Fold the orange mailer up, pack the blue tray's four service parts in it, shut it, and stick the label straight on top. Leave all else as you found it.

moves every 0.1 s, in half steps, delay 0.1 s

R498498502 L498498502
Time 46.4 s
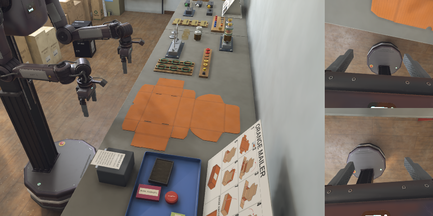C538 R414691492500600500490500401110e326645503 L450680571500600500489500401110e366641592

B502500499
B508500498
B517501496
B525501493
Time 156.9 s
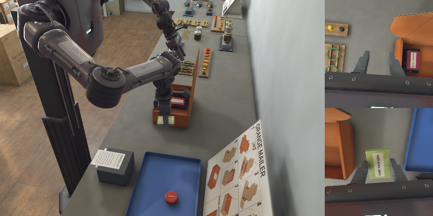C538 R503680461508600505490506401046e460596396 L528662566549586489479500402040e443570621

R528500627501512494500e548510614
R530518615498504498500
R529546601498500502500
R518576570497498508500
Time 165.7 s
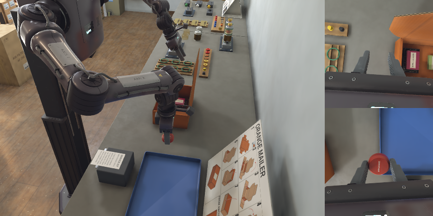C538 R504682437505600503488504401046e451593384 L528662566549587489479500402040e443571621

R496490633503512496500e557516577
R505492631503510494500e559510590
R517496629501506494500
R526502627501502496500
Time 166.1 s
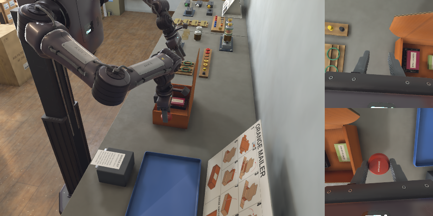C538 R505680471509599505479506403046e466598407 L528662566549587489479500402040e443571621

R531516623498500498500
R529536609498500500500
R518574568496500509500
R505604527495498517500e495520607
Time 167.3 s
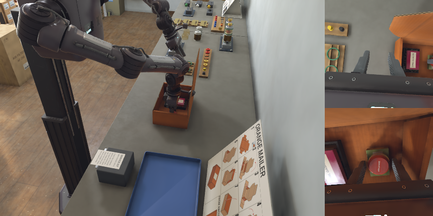C538 R512706498500600500478500402056e469605447 L528662566549587489479500402040e443571621

hold
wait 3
R495498495
hold
hold
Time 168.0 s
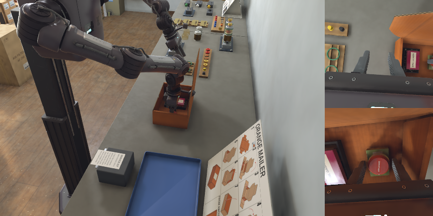C538 R512706498500600500478500402056e469605446 L528662566549586489479500402040e443571621

hold
R496454499501500492500e505496462 L503486496506518501500
R496406497503500484483e511486427 L507476495512538502500
R498388489504492480500e514472423 L507472493514544502500
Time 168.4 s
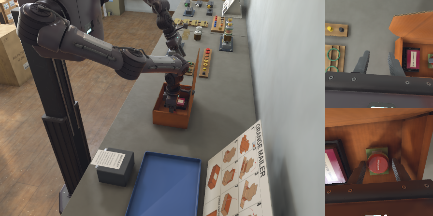C538 R512700498504600501478502402056e470604437 L529661566547587487469502405040e443571621

R495390483504482480500e514460433 L507472493515544505500
R495400471499466484500 L509472494515546505500
R495416460495452485500e513438441 L511474494513546504500
R492430456492444488500e512424445 L509476494515544505500
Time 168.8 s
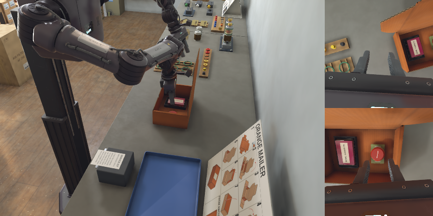C538 R512679494516599504493505400039e472597425 L531655565540590482442510419040e446571621

R490438453490442490500e507420450 L510476492515544505500
R490440453492442490500e497430449 L512480490515544507500
R492442454492442490500e491426448 L515480486515544509500
R496444455491442492500e487434451 L515484482517544509500
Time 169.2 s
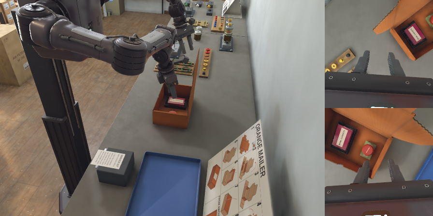C538 R510663484524597507541496409039e472576409 L534650563528594481415515449040e456572617

R500446455491442494500e484446456 L516488480517544509500
R513454460489444502500 L518490479518544511500
R527462462488444510500 L522492478518542513500
R543472467487446516500e510456526 L525496476518540515500e582486440
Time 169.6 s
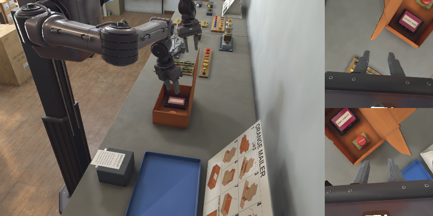C538 R511653475523597510573490432039e469568402 L538648560516598485403512478040e467572612

R552484469484448521500e522450559 L523500474518540515500e582472431
R556496473484450523500e528462582 L525508474518540513500e576468430
R549506476486456522500e527472596 L520518479516536511500e566472429
R529504483492474513500e518484570 L510512488511522506500e541482451
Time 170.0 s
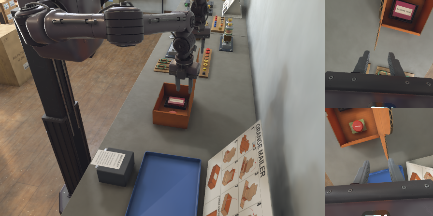C538 R524650468502600503596499471039e474557418 L545650554500600497401500514040e486566595

R507498493497490504500
hold
L492496497
hold
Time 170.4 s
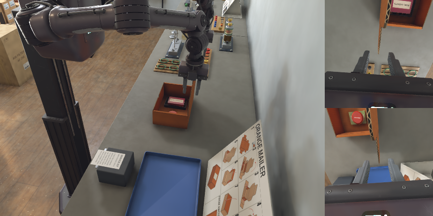C538 R527650467498600501598503479039e475556420 L546651553498600500402498520040e488565593

hold
R500502498
R500502498 L500500498
hold
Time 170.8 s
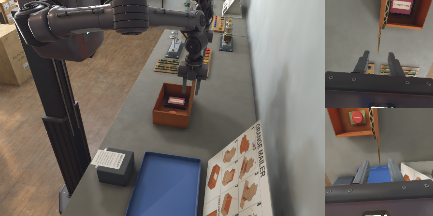C538 R528651467498600501598503479039e475556421 L546651552498600500402498520040e488565593

hold
hold
hold
L498498498
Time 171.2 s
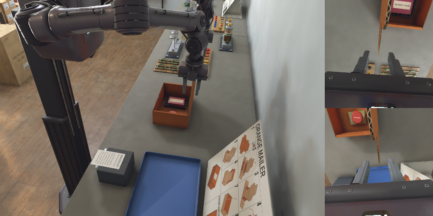C538 R527651467498600501598502479039e475556421 L546651552498600500402498520040e488565593

R497500495 L499498496 B500501500
R497500491 L497498493 B500503500
R496500489 L496498491 B499504500
R496498489 L494498489 B499505500
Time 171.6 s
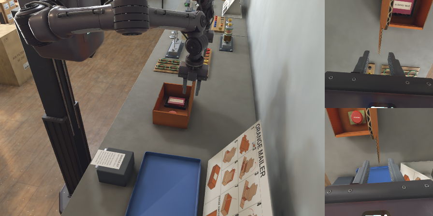C538 R528651466498600501598502479039e475556421 L547651552498600500402498520040e488565593

R494498487 L495498485 B499507500
R493498482 L495498481 B499508500
R496498479 L495498481 B499509500
R496498477 L496498479 B498510500
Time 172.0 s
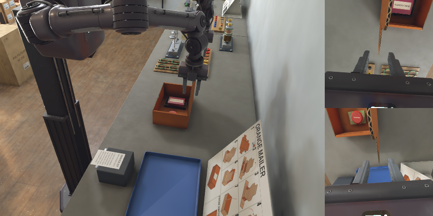C538 R527651467498600501598502479039e474556421 L546651552498600500402498520040e490565595

R494500475 L496498475 B498511500
R493500472 L495498473 B498512500
R493498472 L493498472 B498513500
R495498471 L493498470 B498514500
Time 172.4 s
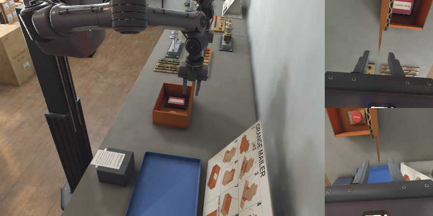C538 R527651466498600501598502479039e473555423 L546651552498600500402498520040e492565598

R495498469 L495498469 B498515501
R495498469 L495498469 B498516501
R496498467 L494498468 B498516500
R494498466 L494498466 B498516500
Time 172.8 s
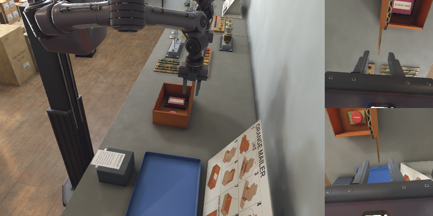C538 R528651467498600501598502479039e472555425 L546651552498600500402498520040e495566601

R494498464 L494498464 B497516500
R494498464 L494498464 B497516500
R492498466e494492491 L494498466 B498516500
R492500466e495494493 L494496466 B498516500
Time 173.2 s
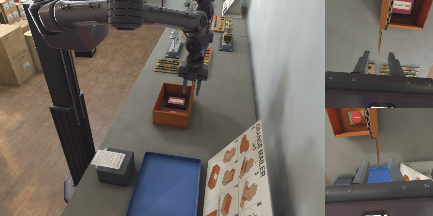C538 R528651467498600501598502479039e470555427 L546651552498600500402498520040e497566603

R496500467 L495498469 B498515500
R495500469 L495500469 B498515500
R495498469 L494498468 B498515501
R493498470 L493496470 B497515500
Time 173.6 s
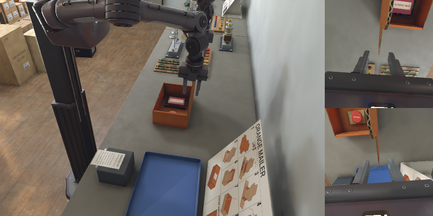C538 R528651466498600501598502479039e469553431 L546651552498600500402498520040e500566606

R493498472 L495498473 B498514500
R492498474 L494498475 B498513500
R496498475 L494498475e509494471 B498511501
R496500477 L496498477 B498510500
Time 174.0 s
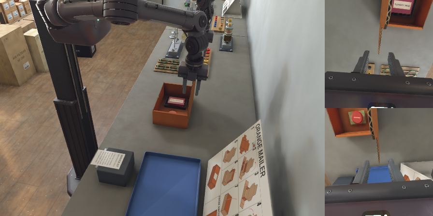C538 R527651467498600501598502479039e467553433 L546651553498600500402498520040e501566608

R496500479 L496498479 B499510500
R495500481 L495498481 B499509500
R497498485 L497498485 B499507500
R496498489 L496498489 B499506500
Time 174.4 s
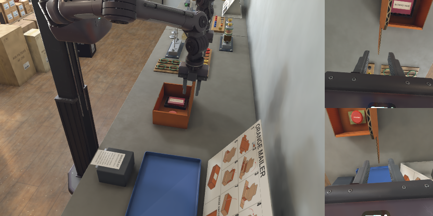C538 R528651467498600501598502479039e466553436 L546651552498600500402498520040e503565609

R496498491 L496498491 B499505500
R495498493 L495498493 B499503500
hold
hold
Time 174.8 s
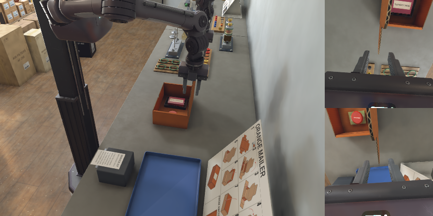C538 R528651467498600501598502479039e465553437 L546651553498600500402498520040e503566609

R496500497
hold
hold
hold
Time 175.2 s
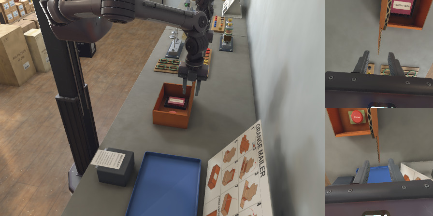C538 R527651466498600501598502479039e465553437 L546651552498600500402498520040e503566609

R495528503500500500495 L496530501500500500495e505502485
R493558503500502500480 L494560501500502500480e506504477
R494566501 L494566499e507508475
R496554499500500500460 L496554499500500500460e506508477
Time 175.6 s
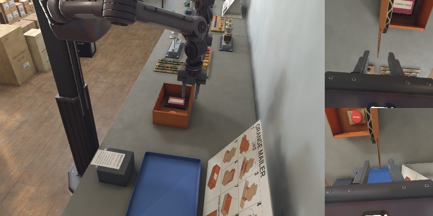C538 R527657467497600501598503479039e467556437 L546658552498600500402498520040e504566608

R496530501 L496530501
R496506501
R496496501
hold
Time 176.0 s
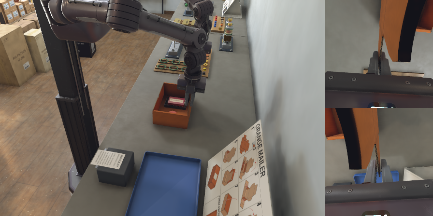C538 R527665467497600501598503479002e468560438 L546665552498600500402498520002e504567606

hold
R496498499500504500500 L498498500500498500500
R489498502500522500500 L490498500502480500500
R481496507498542502500 L479498502502458502500
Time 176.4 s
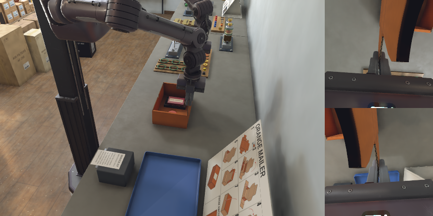C538 R526665467498600501597503475002e467561437 L545665552498600500402497518002e504567606

R473496513497556504500 L469496501504444503500e500500498
R471496517499564506500 L466496498504438503500e501494492
R470496521497566504500 L467496492504436503500e501498492
R473498524497566504500 L468496488504436501500e502496490
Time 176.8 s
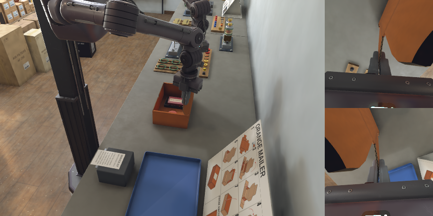C538 R522665469496600501581504442002e466563435 L540665552496600501402496481002e503567608

R477498526498564502500 L470496484504436501500e502500486
R481496527496562501500 L471496482504438501500e503506492
R482498531496562499500 L471498481502440498500e502500486
R484498532496560497500e506502511 L473500479501440496500e504498489
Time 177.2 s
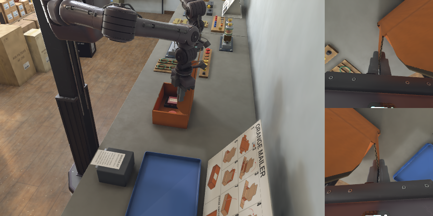C538 R518665474495600501544503410002e465566433 L534665549495600501422497437002e503567608

R486500532497556493500e508494512 L473500479501442494500
R486502530497554491500e507502507 L475502479499446492500
R486504530498552489500e503514505 L475504479498448489500
R487506528499548486500 L477508480496452487500
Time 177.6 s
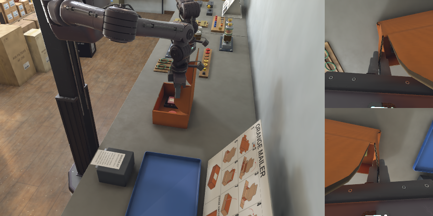C538 R515665481500600500501500400002e466567434 L529665544500600500457500410002e504567608

R480514521496532475500 L474514489492468476500
R473520513494514464500 L467522500490484464500
R464528510491506458500 L462530505489494457500
R462534509490502453500 L462534507490500453500e489540526
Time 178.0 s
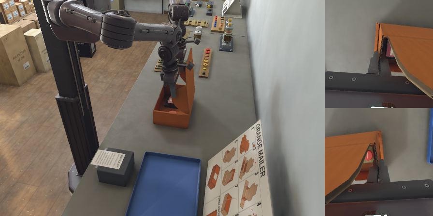C538 R510669486523597495475501403002e462572429 L523669542523597495482499402002e502573614

R468538506490498453500e479558484 L468538506490502453500e485558528
R475536504489496457500e471572482 L475536506491504458500e478566531
R484524501491494472500e476550486 L485526505497506471500e481546525
R492512499492494486500e485522491 L491512506501506484500e489522514
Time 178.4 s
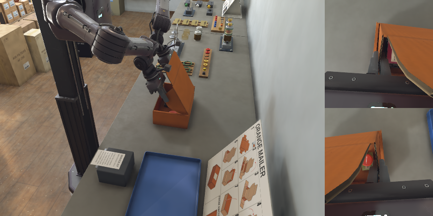C538 R504677487553584488477501403002e457584426 L516677544553584488479499402002e498585620

R496504497495496495500e492508497 L497504504e497508508
L498502502500502498500
hold
hold
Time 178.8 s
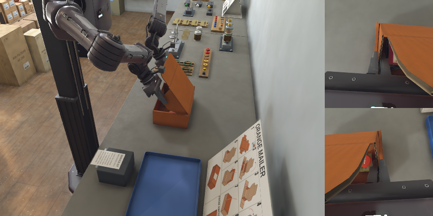C538 R503678487556582488480499402002e456585425 L516678544556582488477501403002e497586621

L498498500500500500500
hold
R498496502
hold
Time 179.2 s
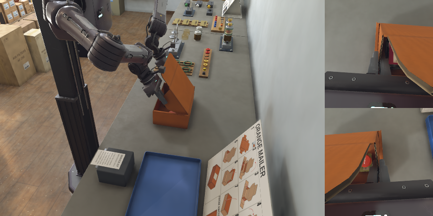C538 R503678487556582488480499402002e456585425 L516678544556582488477501403002e497586621

hold
hold
R498498502498498500528
R498496502498496500533e492508497
R495492503e489512494
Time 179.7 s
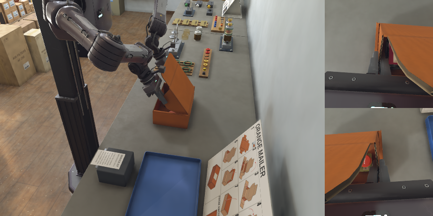C538 R503678487556582487480498402002e456585425 L516678544556582488477501403002e497585621

R487484502498498500540e489510492
R470458497494488499540e483488483
R456436494489474496540
R465446481481460494540
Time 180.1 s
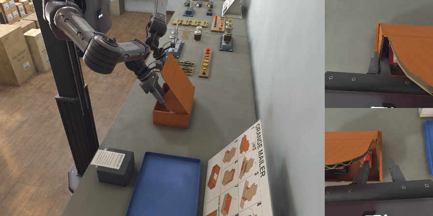C538 R499671487557581489488495401049e453586423 L516678544556582488477501403002e497586621

R481470472474450495540
R492484468474446495529e446422462
R494488468475446493500e448426470
R497488473477446492500e440456471
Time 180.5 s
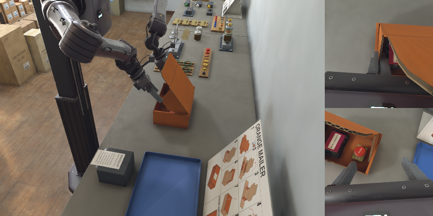C538 R495665480563577499529475408099e439568412 L516678544556582488477501403002e497586621

R500492478479444490500e419494467
R504496487482442487500e408520467
R507502493485440483500e415532476 Le500498500
R512508500491440482500e433530486 Le500498498
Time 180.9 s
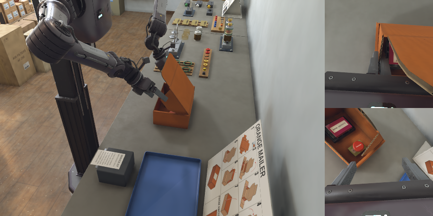C538 R496664476567572517561460432099e420570406 L516678544556582488477501403002e497586621

R517512507495440481500e458526494
R521516516498440479500e486524499
R522520522502440480500e513526504
R528528534503446484500e541532509
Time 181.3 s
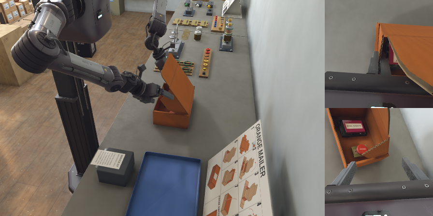C538 R501668478563563546578448465099e416576405 L516678544556582488477501403002e497586621

R535536543502454486500e560540515
R538540548502472490500e567546522
R540540548501490496467e564544526
R524526535
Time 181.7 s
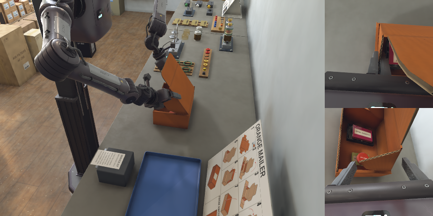C538 R510677488555558561580443482099e429585410 L516678544556582488477501403002e497586621

hold
R498498502
hold
hold
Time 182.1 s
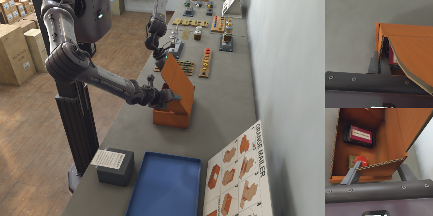C538 R511678489555558560580443482072e430586411 L516678544556582488477501403002e497586621

hold
R498500502500500500493
R498500502500500500504
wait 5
L499498504500502500528
L499498504500502498533e497502508
L495494503500502498500
L491482506500502500540
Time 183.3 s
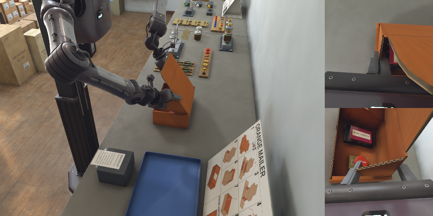C538 R511678489555558560580442482072e430586411 L516678544556582488476502403005e497586622

L476448518502510502540
L466416530506520503540
L479408539513536504535
L496414544519550506500e452432575
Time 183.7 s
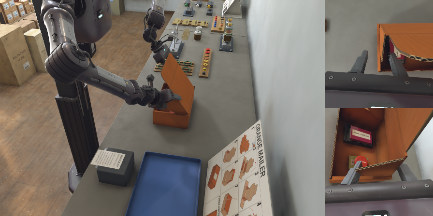C538 R511678489555558560580442482072e430586411 L512667548554583485468504405055e494582629

R496504501499500496500 L507418542519558506500e437434578
R494508501497500491500 L510422536519560506500
R494508501496500489500 L507434519522558504500
R494510501496500487500 L502448500524558502500
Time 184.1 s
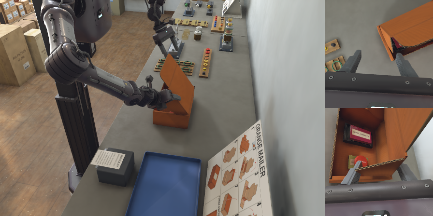C538 R511679490557556560578440482072e430587411 L513649557542588477432514428076e481569645

R494510501496500487500 L501460482526558501500
R494508501496498489500 L500470467527556499500
R496506499495498493500 L495476459525556498500
L495478450525556498500e551464432
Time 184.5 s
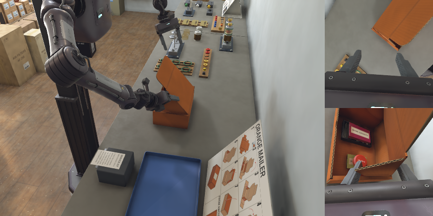C538 R510680490562552559572433483072e429590411 L513640554532592478408524468076e485563641

L491482435527554499500e559456407
L490486419525548498500e557446384
L489494403520530502500e547434366
L487500392513514504500e535450354
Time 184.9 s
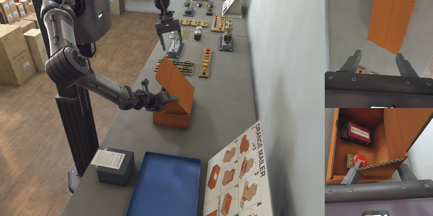C538 R510681490563551559571432483072e429590411 L512636540524596484404526512076e497553622

L486506388511504506500e518460353
L486508388509500506500e504472354
L486506388509500506500e496494363
L484506398507502505500e490510378
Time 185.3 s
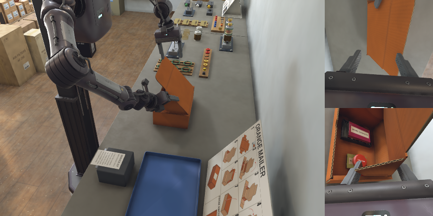C538 R510681490563551559571432483072e429590411 L509637512519598494404520521076e500544581

L489504439
L495500483500500500500
hold
hold
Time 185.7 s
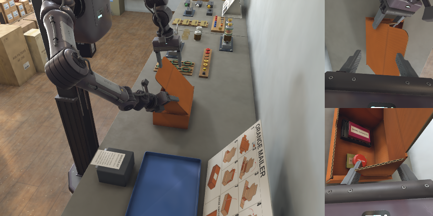C538 R510681489563551559571432483072e429590411 L508638500517598497404517521076e499545572

R497500504
hold
L497498504
L497498508
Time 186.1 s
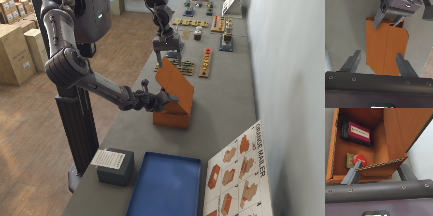C538 R510681489563551559571432483072e429590411 L508638500517598496404517521076e499545572

hold
hold
hold
L500534500500498500500
